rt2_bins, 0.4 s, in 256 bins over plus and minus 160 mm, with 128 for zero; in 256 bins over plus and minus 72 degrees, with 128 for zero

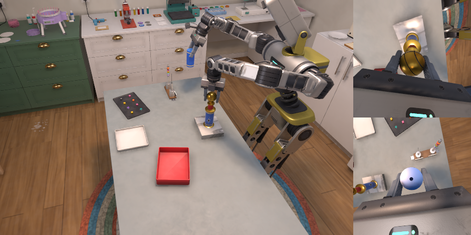R 441 -351 1110, 43 -2 -90, -5 -100 0, 44. L 430 -29 1003, 0 0 -100, -84 55 0, 51. Base. Camera 906 973 1787, -21 -74 -64, -96 28 0

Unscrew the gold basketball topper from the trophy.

0 128 128 128 128 128 128 176 128 128 128 128 128 161 160 128 128 128
